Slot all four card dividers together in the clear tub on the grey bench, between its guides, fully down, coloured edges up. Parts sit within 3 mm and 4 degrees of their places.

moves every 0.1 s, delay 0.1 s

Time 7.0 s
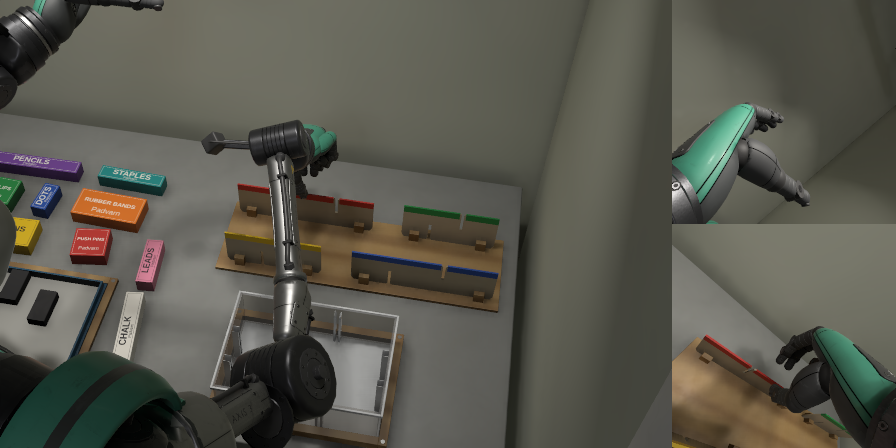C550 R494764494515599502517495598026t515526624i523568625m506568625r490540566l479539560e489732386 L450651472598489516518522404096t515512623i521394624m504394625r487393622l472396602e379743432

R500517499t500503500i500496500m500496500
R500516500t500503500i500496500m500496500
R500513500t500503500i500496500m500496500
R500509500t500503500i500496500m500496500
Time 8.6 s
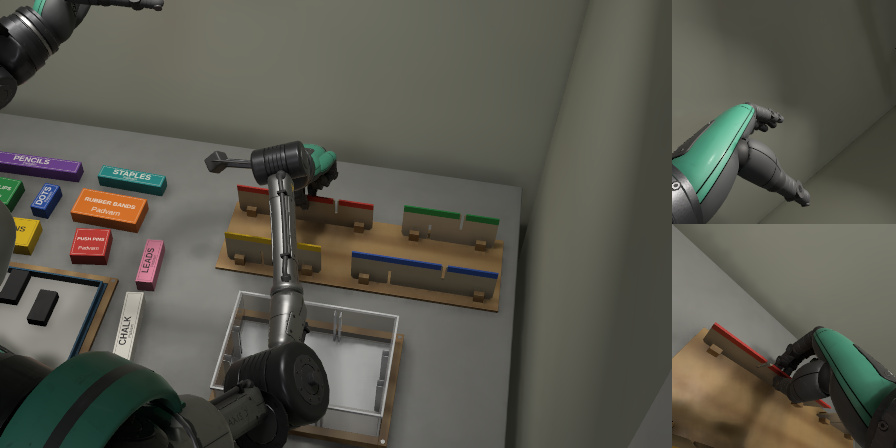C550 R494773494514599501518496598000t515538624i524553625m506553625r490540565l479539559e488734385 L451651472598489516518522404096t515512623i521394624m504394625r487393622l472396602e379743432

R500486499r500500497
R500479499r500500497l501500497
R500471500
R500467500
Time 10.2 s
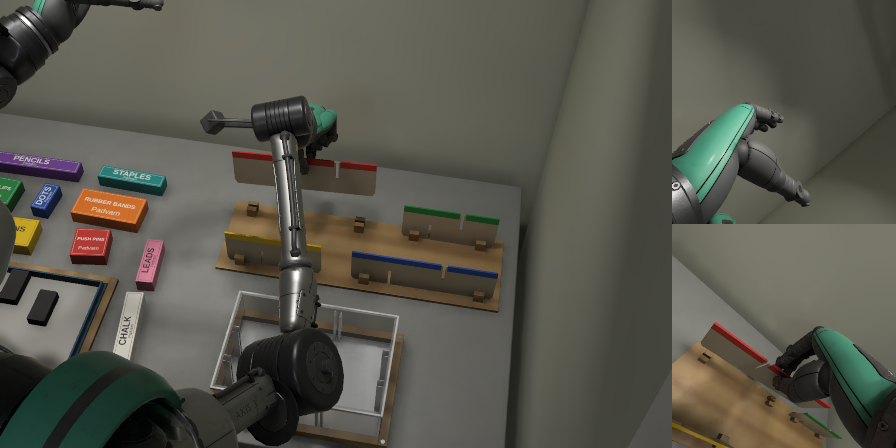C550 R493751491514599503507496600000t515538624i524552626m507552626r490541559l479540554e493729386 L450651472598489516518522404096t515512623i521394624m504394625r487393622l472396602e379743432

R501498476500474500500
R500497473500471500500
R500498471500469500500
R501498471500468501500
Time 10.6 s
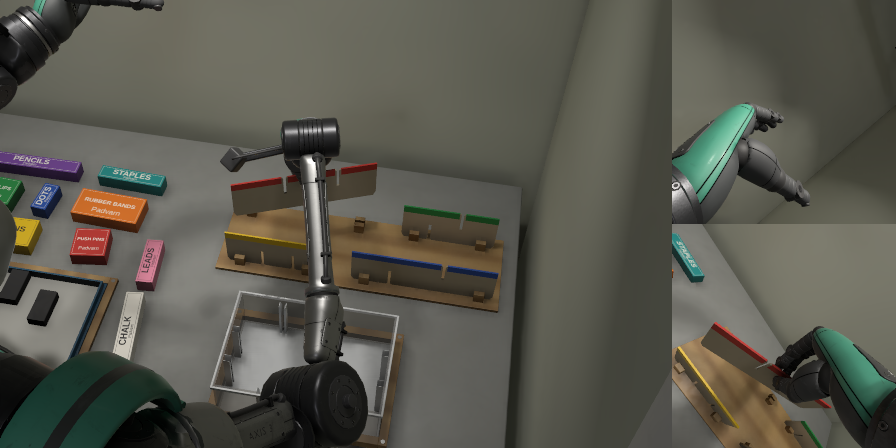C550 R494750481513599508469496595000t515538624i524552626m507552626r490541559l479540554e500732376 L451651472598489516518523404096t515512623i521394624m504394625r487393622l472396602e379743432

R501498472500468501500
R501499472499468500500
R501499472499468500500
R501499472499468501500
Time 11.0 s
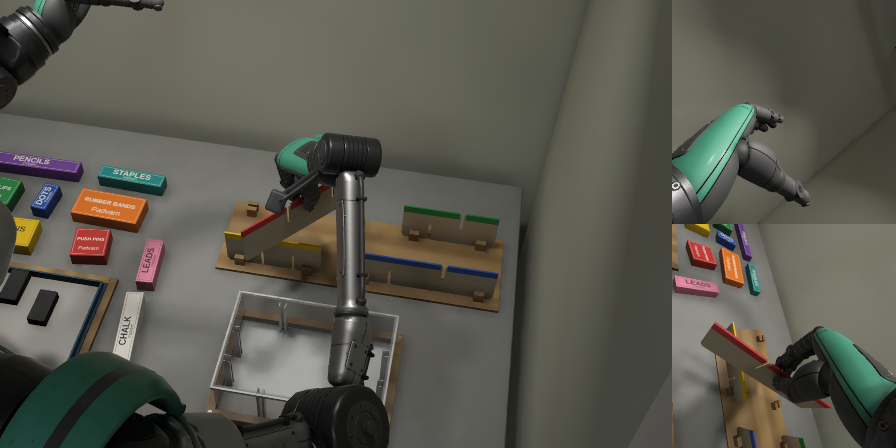C550 R494750470508599513430497572000t515538624i524552626m507552626r490541559l479540554e505731371 L450651472598489516518523404096t515512623i521394624m504394625r487393622l472396602e379743432

R501499472499468501500
R501499472499468500500
R501499472499469500500
R501500472499469500500
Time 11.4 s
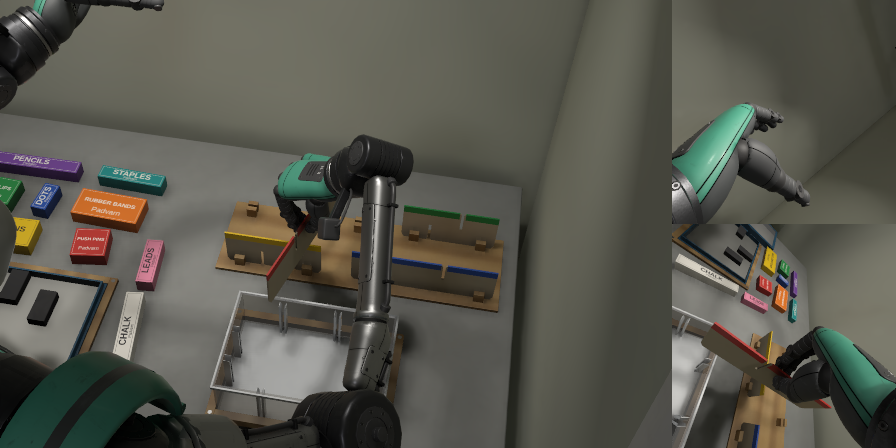C550 R494749458502599515406497535000t515538624i524552626m507552626r490541559l479540554e507729369 L451651472598489516518523404096t515512623i521394624m504394625r487393622l472396602e379743432

R501500472499468500500
R501500472499467500500e508488500
R500500472499468500500e514481497
R501501472499468500500e516477495
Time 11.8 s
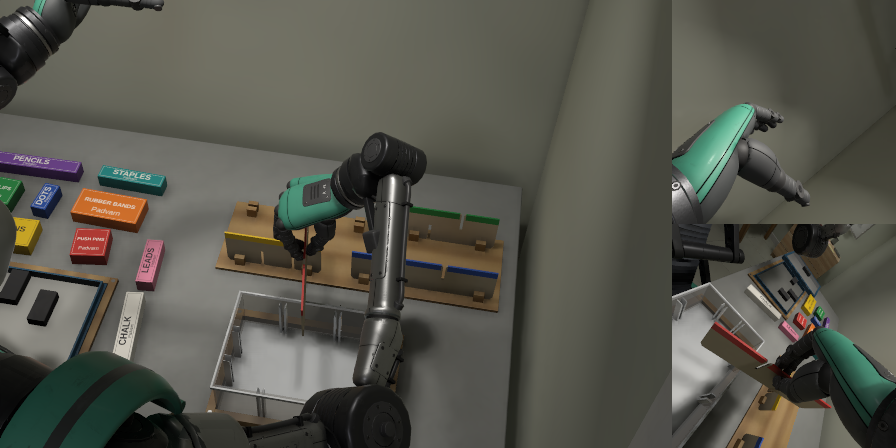C550 R494749447496599514401497490000t515538624i524552626m507552626r490541559l479540554e511724368 L450651472598489516518522404096t515512623i521394624m504394625r487393622l472396602e379743432

R501501472499468500500e515476496
R501501472499468500500e514476497
R501501472498468500500e512476497
R501501472498468500500e510477497
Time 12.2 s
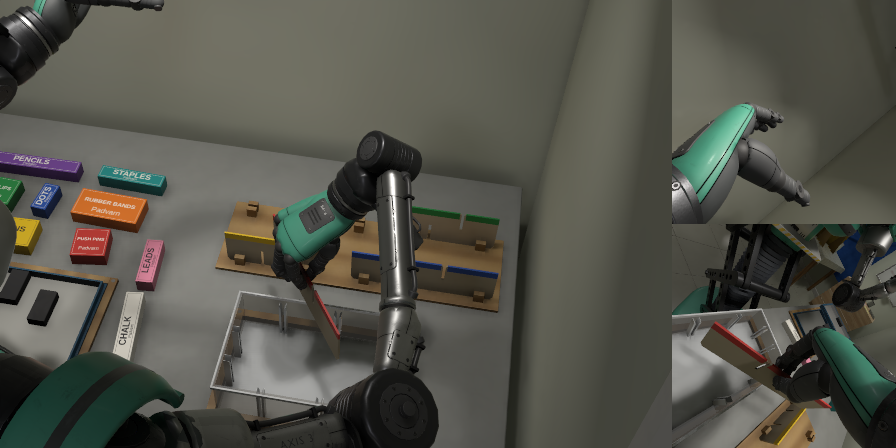C550 R494750436490599510415497448000t515538624i524552626m507552626r490541559l479540554e517715366 L451651472598489516518522404096t515512623i521394624m504394625r487393622l472396602e379743432

R501501472499469500500e510475496
R501501472499469500500e510474495
R501501472499468500500e508476495
R501502473499469500500e507477496
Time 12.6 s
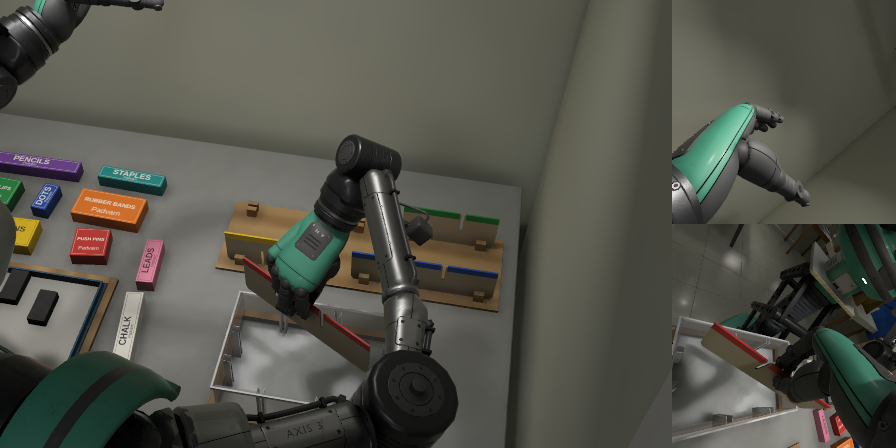C550 R495750424487599505446497416000t515538624i524552626m507552626r490541559l479540554e521705364 L451651472598489516518522404096t515512623i521394624m504394625r487393622l472396602e379743432

R501502476499472500500i500498499m499497498r500501500l500501499e506477495
R500502479499476500500e505480496
R500500485499482500500e503486497
R500500490499489500500e502491497
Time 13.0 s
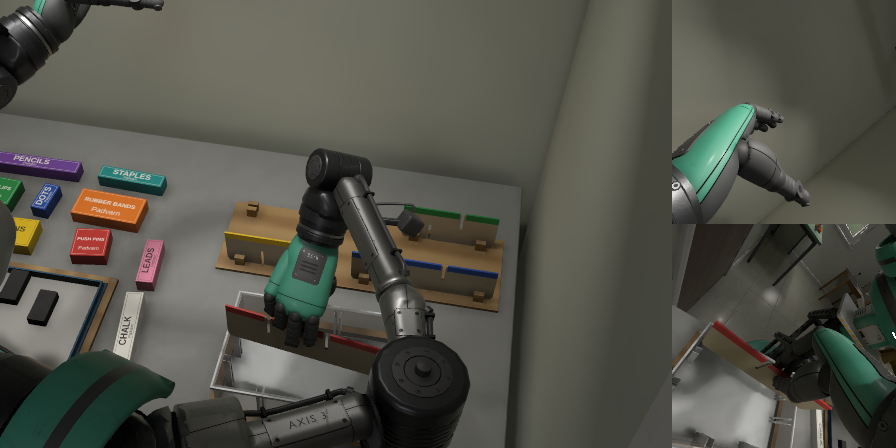C550 R495751415487599500478497403000t515538624i524552626m506552625r490542559l478541553e523697362 L450651472598489516518523404096t515512623i521394624m504394625r487393622l472396602e379743432

R500500495500495500500
hold
hold
R500499500499500500500
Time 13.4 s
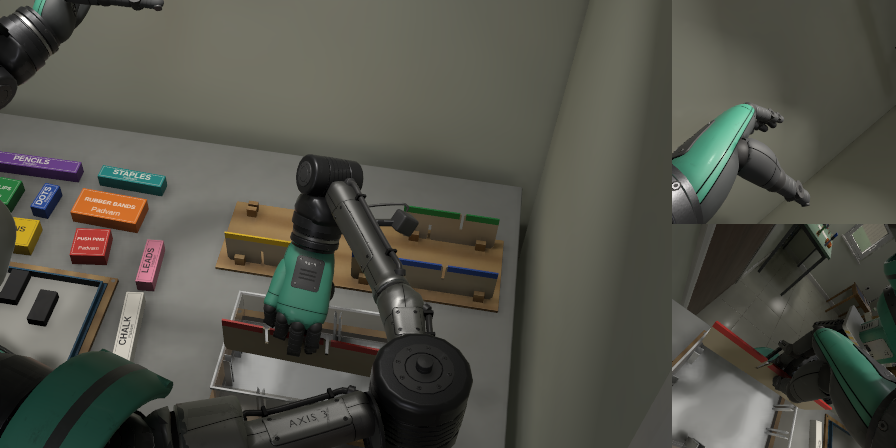C550 R495751414487599499482497402000t515538624i524552625m506552625r490542559l478541553e523696362 L451651472598489516518523404096t515512623i521394624m504394625r487393622l472396602e379743432

hold
hold
R499501501
R499503501500499500500e500495501
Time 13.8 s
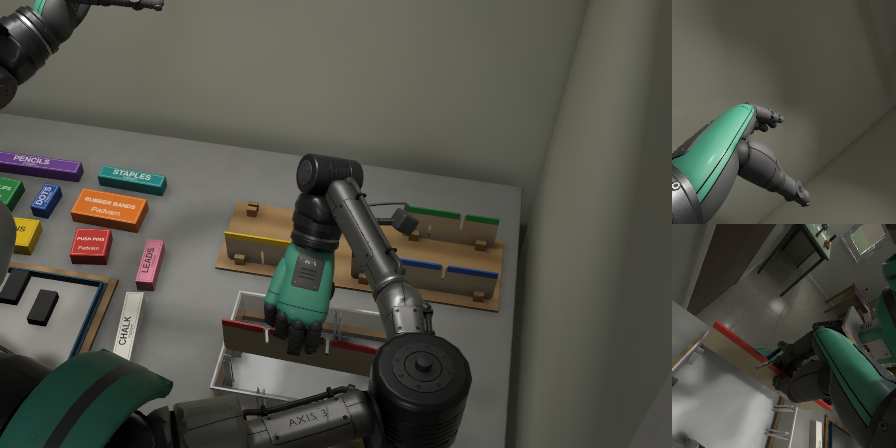C550 R495751414487599498482496402000t515538624i524552625m506552625r490542559l478541553e523696362 L450651472598489516518522404096t515512623i521394624m504394625r487393622l472396602e379743432

R499506501e499496504
R499507502500498499500e499495503
R499508501e499497503
R499508501e499496503
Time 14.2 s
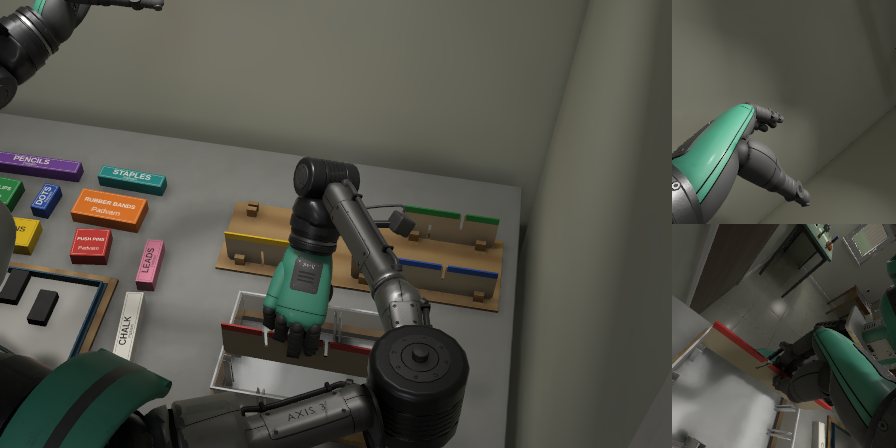C550 R494754415487599498484496401000t515538624i524552625m506552625r490542559l478541553e523694364 L450651472598489516518523404096t515512623i521394624m504394625r487393622l472396602e379742432

R500508500e500497501
R500508500e500497501
R500508500
R500506501
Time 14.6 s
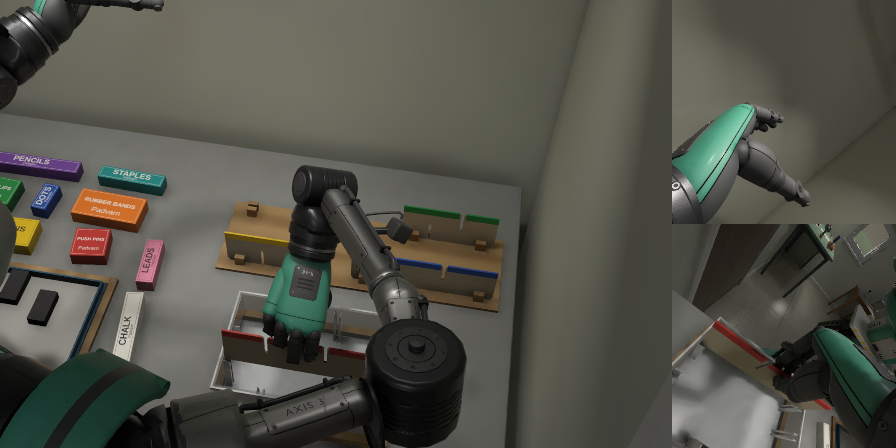C550 R494758415487599498484496401000t515538624i524552625m506552625r490542559l478541553e522694365 L451651472598489516518522404096t515512623i521394624m504394625r487393622l472396602e379743432

R500506500
R500505499
R499504499
R499503500
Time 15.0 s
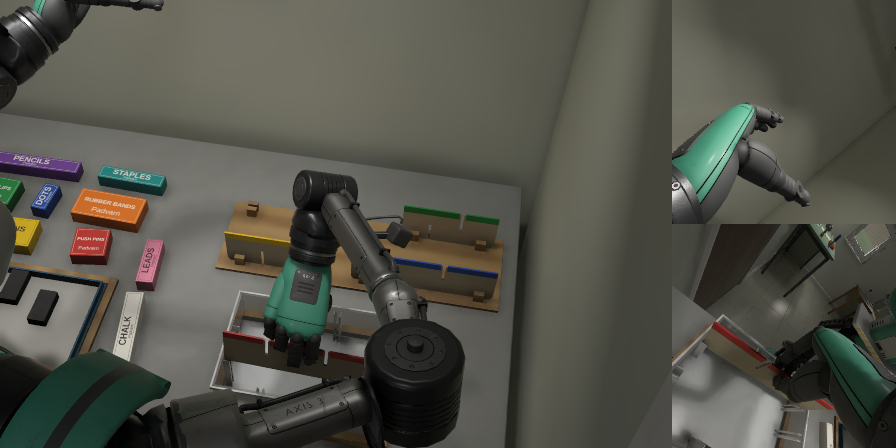C550 R494760415487599498484496401000t516538624i524552625m506552625r490542559l478541553e522694365 L450651472598489516518523404096t515512623i521394624m504394625r487393622l472396602e379743432

hold
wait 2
R499500500t501504498m500498499
R498499501t500501500i500499500m500499500
R496498501t500499500i500501500m500501500
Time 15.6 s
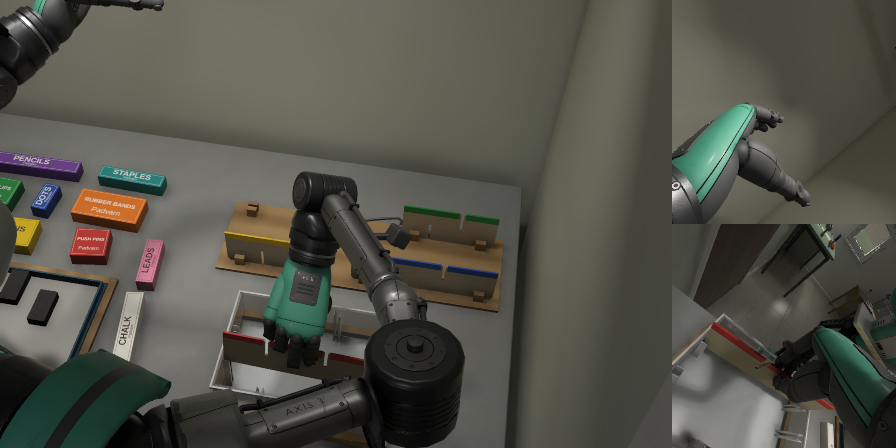C550 R494760415487599498484496401000t516538624i524553626m506552625r490542559l478541553e522695365 L451651472598489516518523404096t515512623i521394624m504394625r487393622l472396602e379743432

R493497502501500499500i500501500m500501500
R487493503501500497500t500498500i500502500m500502500
R480489504501500495500t500498500i500503500m500503500
R475486504501501493500t500494500i500507500m500507500r500500501l500500501
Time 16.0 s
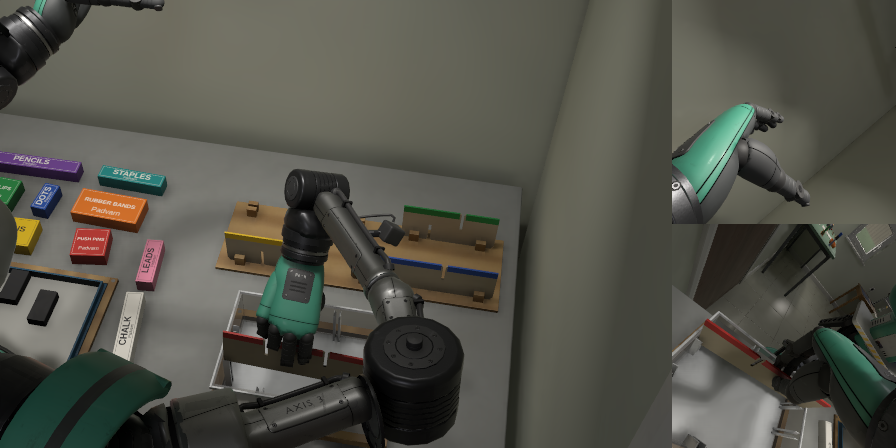C550 R491758416490600499484497401003t516536624i525554626m506554625r490542559l478541553e521694367 L451651472598489516518523404096t515512623i521394624m504394625r487393622l472396602e379743432

R474486504501501493500t499495500i500508500m500508500r500499503l500498503e494491514
R478487504501501494500i499506500r500499505e494486513
R483491503500500496500r500499505l500500502e494485512
R491495501500500498500r500500502l501500502e497490506
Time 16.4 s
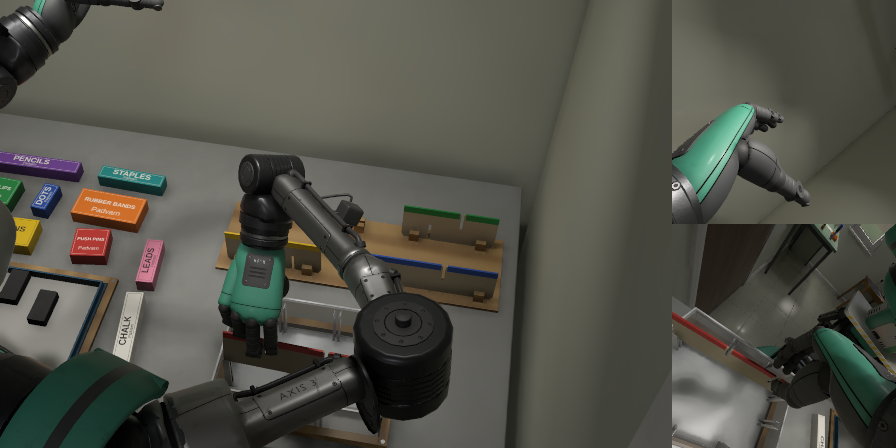C550 R481753418499600500483500401016t515531624i524562626m506562625r490540563l478539556e519689372 L450651472598489516518522404096t515512623i521394624m504394625r487393622l472396602e379742432

Rr500500502
Rl500500502
Rl500500502
Rt500503500i500496500m500497500
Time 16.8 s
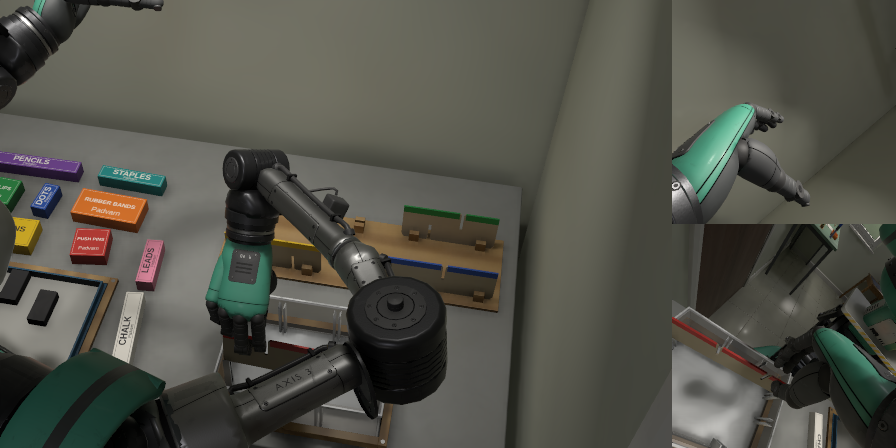C550 R480752418500600500483501401017t515531624i524563626m506563625r490540566l478539558e519688373 L451651472598489516518523404096t515512623i521394624m504394625r487393622l472396602e379743432

Rt500505500i500494500m500495500
R500500500i500494500m500495500
R500501501500501500500t500504500i500494500m500495500
Rt500504500i500494500m500495500
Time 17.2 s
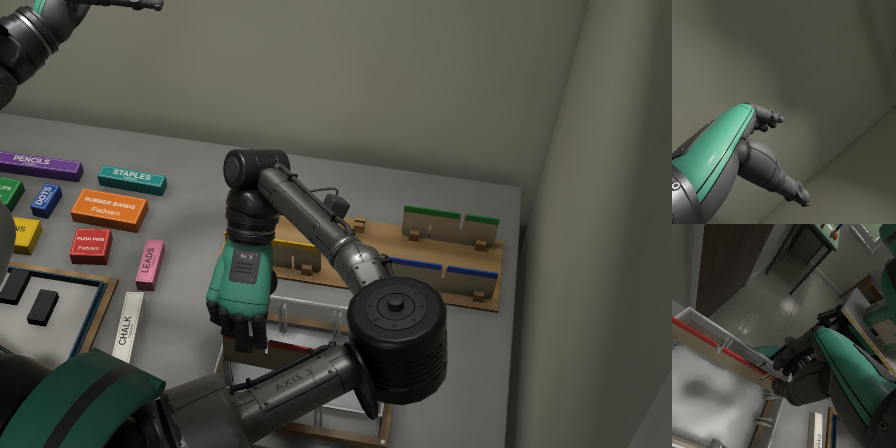C550 R480752418500600500483500401007t515535624i524557626m506558625r490540566l478539559e519688373 L450651472598489516518523404096t515512623i521394624m504394625r487393622l472396602e379742432

R500502501t500504500i500494500m500495500
R500503500499500500500t500504500m500495500
R500507500t500505500
R499509499t500503499i499497499m500498499
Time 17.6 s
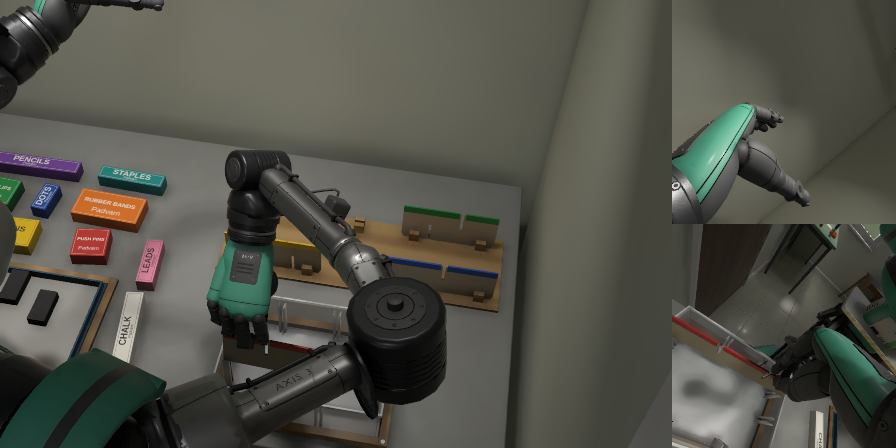C550 R480754418500600500483500402000t515540624i524551626m506552626r490540566l478539559e518689374 L450651472598489516518523404096t515512623i521394624m504394625r487393622l472396602e379742432

R498510499t501507497i499494498m500497498r500500499l501500499
R499507499t501508497i499493498m500496498r500500498
R504502499t501507498l500500498
R511497498r500500498
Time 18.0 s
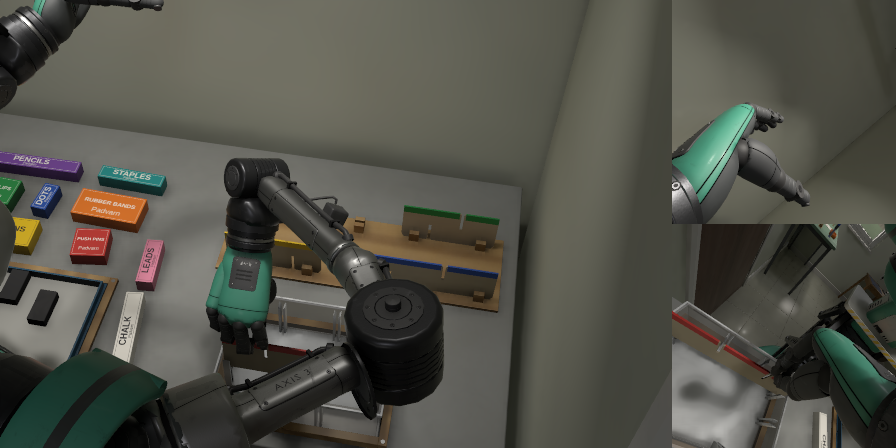C550 R479757418500600499483499402000t515541624i524549625m506550625r490540565l479539559e518690374 L450651472598489516518522404096t515512623i521394624m504394625r487393622l472396602e379743432

R524496496t501507498i498498499
R534498494i498499499
R533504493t501509497i498497499m499496498r500501499l501500499e507497485
R524509495t501510496i499496498r500501498
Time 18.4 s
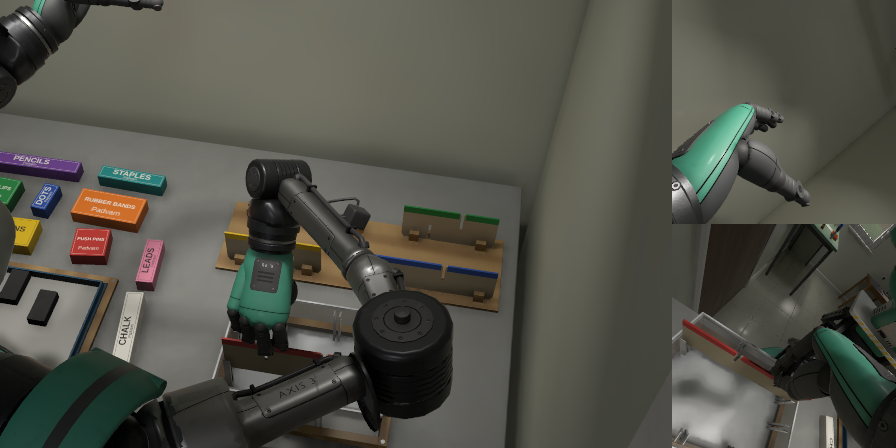C550 R490756416500600500482500402000t515542624i523550625m506550625r490540563l478539557e521690368 L450651472598489516518523404096t515512623i521394624m504394625r487393622l472396602e379743432

R512514498t501511496i499494498m499495498l500501499
R504519499t501507498i499494498m500497499
R500521500t501505498
R500520500
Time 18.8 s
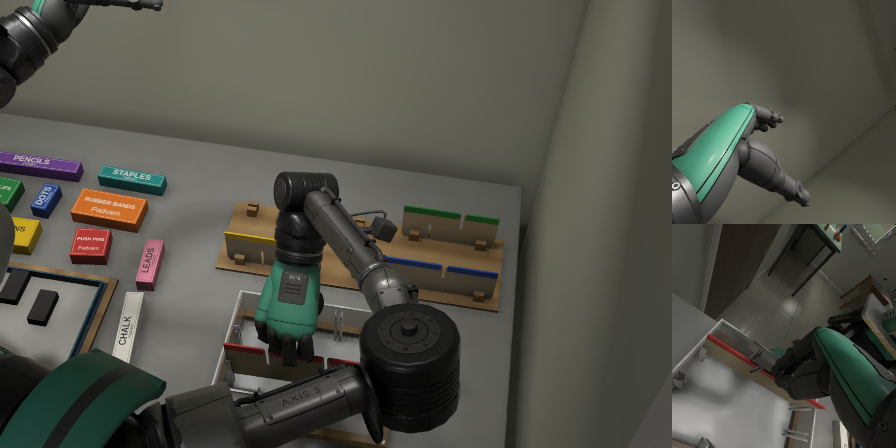C550 R494762415500600500482500402000t514542624i524549625m506550625r490541561l478540556e521692367 L450651472598489516518522404096t515512623i521394624m504394625r487393622l472396602e379743432

R500517500t501506498r500500501
R500514500l501499501
R500511500
R500509501
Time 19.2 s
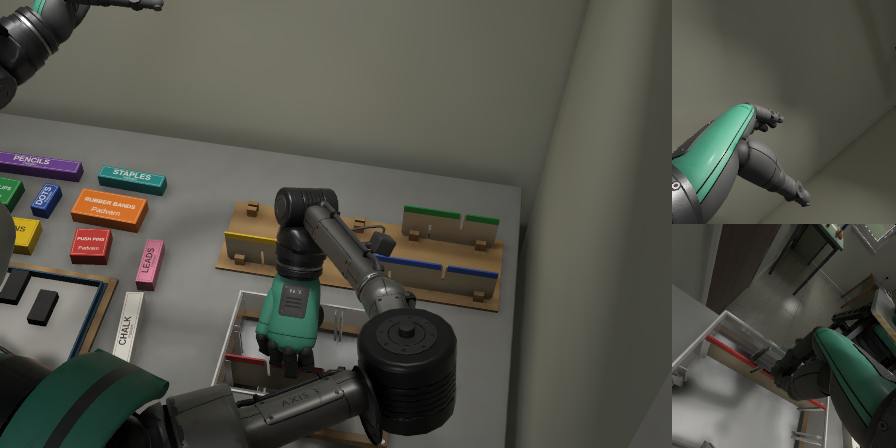C550 R494767415500600499482499402000t514542624i524548625m506550625r490541562l479540556e521694368 L450651472598489516518523404096t515512623i521394624m504394625r487393622l472396602e379743432

hold
hold
hold
hold
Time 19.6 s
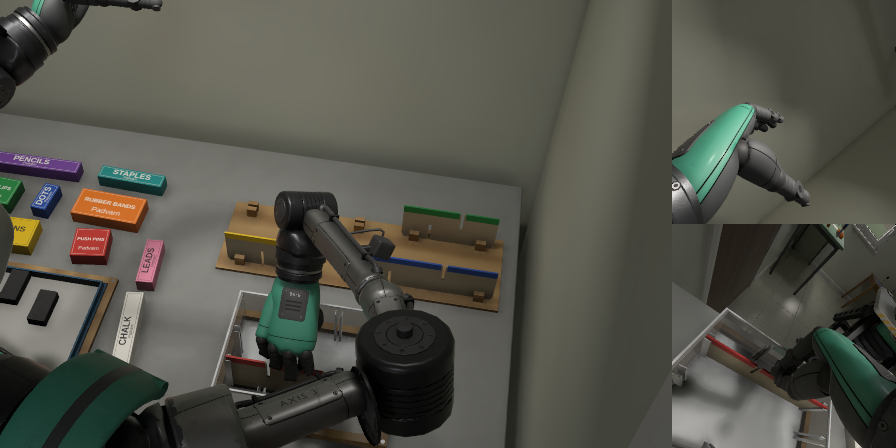C550 R494768415500600500483500402000t515542624i524548625m506550625r490541562l479539557e521694368 L450651472598489516518523404096t515512623i521394624m504394625r487393622l472396602e379743432

R501500501501501499500t501504499i499498499m500500499
R502495503501503498500t501494500i501508501m500508500r500499502l500500501
R505488507502506495500t500484501i501516502m500517502r500499503l500500502
R507481511504510492500t500481501i501523502m500519501r500500502
R510479515506515489500t500486500i500516500m500514500r500500502l500500502e501486498
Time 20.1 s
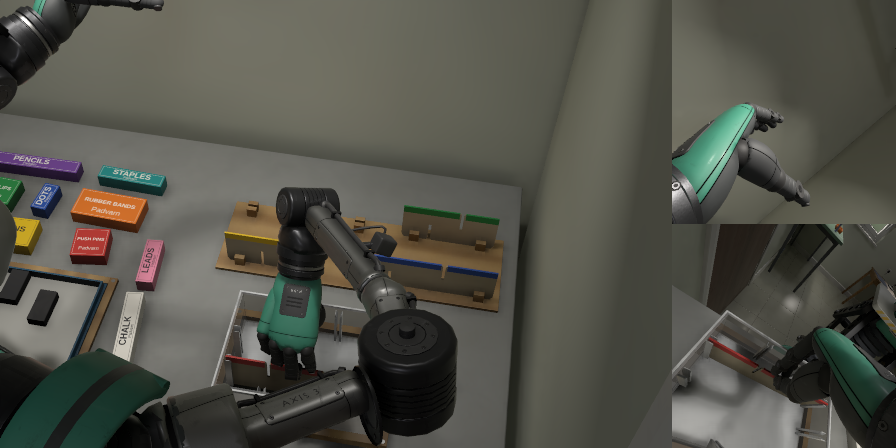C550 R496765417505600502477503403012t515532624i525558627m506562626r490540565l479539558e521692368 L451651472598489516518522404096t515512623i521394624m504394625r487393622l472396602e379743432

R513480518508520486500i499512499e500486501
R516482521509523485500i499504499e499489503
R517484522509524485500i499501499e499491502
R517486522510524485500e499491501
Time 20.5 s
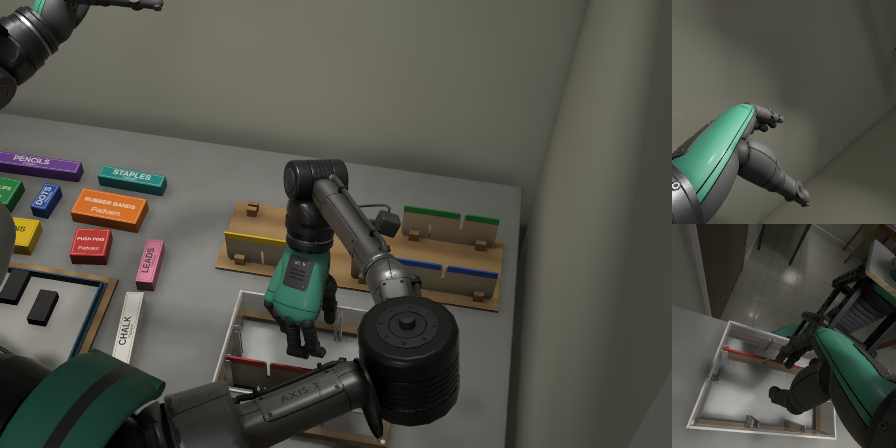C550 R502757425526596508452520414034t515522624i524572626m506572625r490540566l479539560e521687368 L450651472598489516518522404096t515512623i521394624m504394625r487393622l472396602e379742432

R518487521510525485500e499493501
R518487521511525486500e499493501
R518489521511525487500e498492503
R517490520511525488500
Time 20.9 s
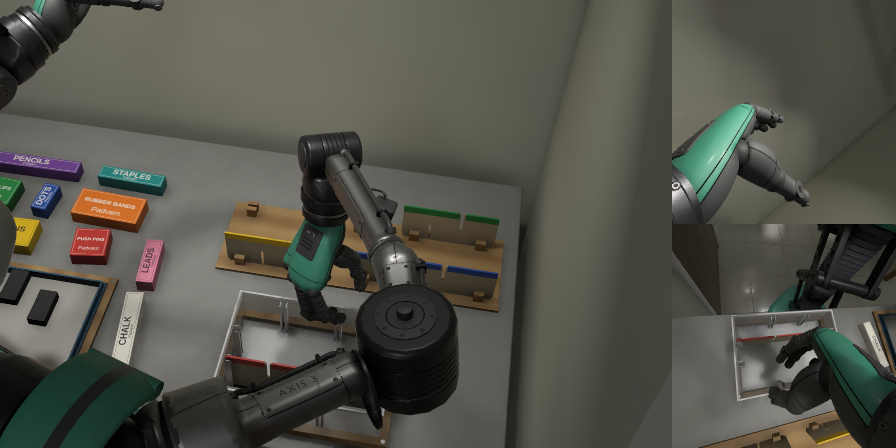C550 R511751434547588509432543440034t515522624i523571626m506572625r490540566l479539560e520684369 L450651472598489516518523404096t515512623i521394624m504394625r487393622l472396602e379743432

R517490521512526489500
R517492521513526490500
R517493521513525490500
R517495520513525491500
